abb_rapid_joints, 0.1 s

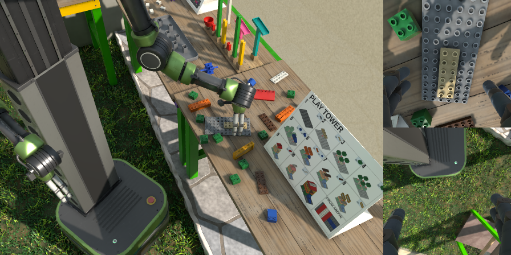R joints 1 -45 112 -1 -107 -1, 72 -222 846, 0 0 -100, 100 0 0, 126, tips 0 -75 146, 12 74 147, -12 74 147. L joints 24 9 64 -39 -83 -71, 414 442 802, 0 -1 -100, -56 83 -1, 111, tips 0 65 146, 12 -64 147, -12 -64 147. Torso joints 788. Base. Camera 823 -417 1942, -37 50 -79, 80 60 0
T_ROB_R: MoveAbsJ [1.4,-44.8,111.8,-0.9,-107.1,-1.4], vmax, fine, tool0;
T_ROB_R: g_MoveTo 126.1;
T_ROB_R: Set_thumb [0.0,-74.9,145.6];
T_ROB_R: Set_index [11.5,73.7,146.7];
T_ROB_R: Set_middle [-11.5,73.7,146.7];
T_ROB_L: MoveAbsJ [23.7,8.6,63.8,-39.2,-83.2,-70.8], vmax, fine, tool0;
T_ROB_L: g_MoveTo 111.4;
T_ROB_L: Set_thumb [0.0,64.6,145.7];
T_ROB_L: Set_index [11.5,-63.9,146.7];
T_ROB_L: Set_middle [-11.5,-63.8,146.8];
Set_torso [788.3];
Set_base [0.0,0.0,0.0];

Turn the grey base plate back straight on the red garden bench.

T_ROB_R: MoveAbsJ [1.3,-44.8,111.8,-0.8,-107.1,-1.3], vmax, fine, tool0;
T_ROB_R: Set_index [11.5,73.6,146.8];
T_ROB_R: Set_middle [-11.5,73.6,146.7];
T_ROB_L: MoveAbsJ [23.8,9.7,59.5,-39.7,-80.5,-68.8], vmax, fine, tool0;
T_ROB_L: g_MoveTo 111.9;
T_ROB_L: Set_thumb [0.0,64.9,145.6];
T_ROB_L: Set_index [11.5,-64.3,146.6];
T_ROB_L: Set_middle [-11.5,-64.3,146.7];
Set_base [0.1,0.1,0.0];
